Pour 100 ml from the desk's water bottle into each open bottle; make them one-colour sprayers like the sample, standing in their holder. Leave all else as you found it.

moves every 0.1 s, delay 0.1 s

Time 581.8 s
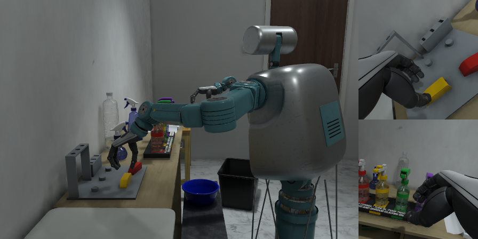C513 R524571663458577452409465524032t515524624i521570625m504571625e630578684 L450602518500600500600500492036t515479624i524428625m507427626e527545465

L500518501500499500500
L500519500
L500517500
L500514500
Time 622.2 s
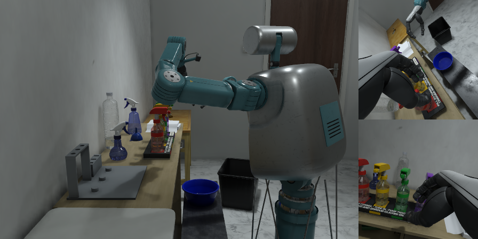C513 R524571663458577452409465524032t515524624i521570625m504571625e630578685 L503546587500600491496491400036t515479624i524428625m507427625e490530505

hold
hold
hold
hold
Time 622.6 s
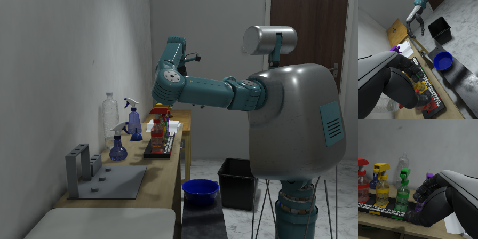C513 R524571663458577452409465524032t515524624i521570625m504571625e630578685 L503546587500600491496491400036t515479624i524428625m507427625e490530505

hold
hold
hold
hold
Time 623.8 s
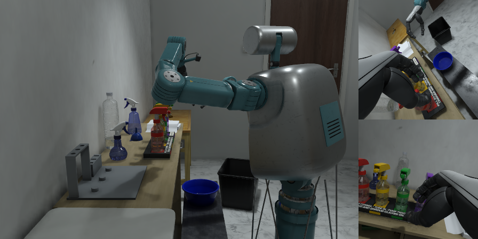C513 R524571663458577452409465524032t515524624i521570625m504571625e630578685 L503546587500600491496491400036t515479624i524428625m507427625e490530505

hold
hold
hold
hold
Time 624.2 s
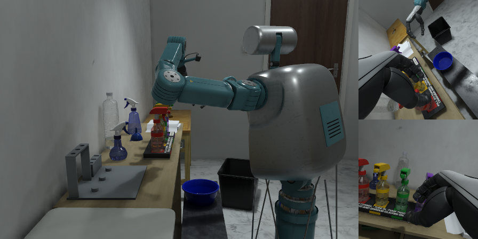C513 R524571663458577452409465524032t515524624i521570625m504571625e630578685 L503546587500600491496491400036t515479624i524428625m507427625e490530505

hold
hold
hold
hold
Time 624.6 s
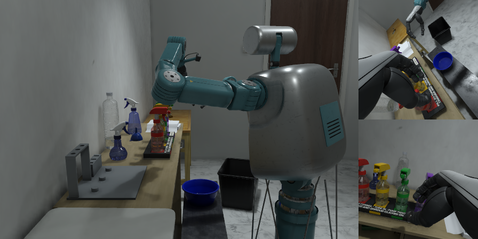C513 R524571663458577452409465524032t515524624i521570625m504571625e630578685 L503546587500600491496491400036t515479624i524428625m507427625e490530505

hold
hold
hold
hold
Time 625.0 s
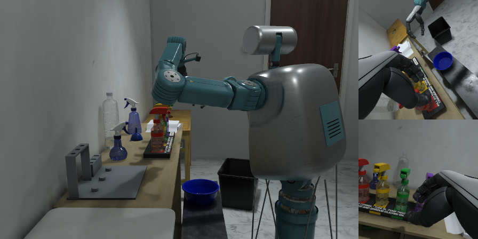C513 R524571663458577452409465524032t515524624i521570625m504571625e630578685 L503546587500600491496491400036t515479624i524428625m507427625e490530505

hold
hold
hold
hold
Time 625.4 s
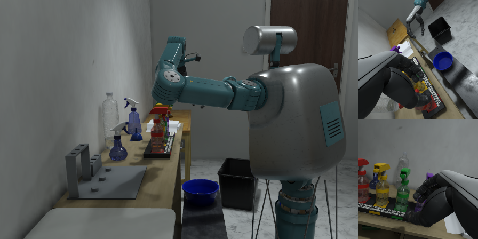C513 R524571663458577452409465524032t515524624i521570625m504571625e630578685 L503546587500600491496491400036t515479624i524428625m507427625e490530505

hold
hold
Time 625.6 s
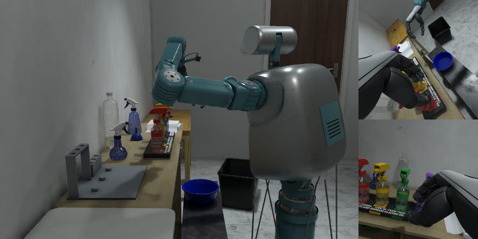C513 R524571663458577452409465524032t515524624i521570625m504571625e630578685 L503546587500600491496491400036t515479624i524428625m507427625e490530505

hold
hold
hold
hold
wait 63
done
